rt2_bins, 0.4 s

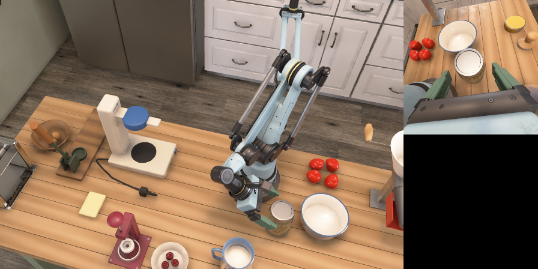R -67 140 113, -71 -7 -70, -9 100 0, 94. Camera -14 669 1132, 17 -58 -80, -96 -27 -1

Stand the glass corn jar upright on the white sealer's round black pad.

0 113 126 110 126 146 132 0
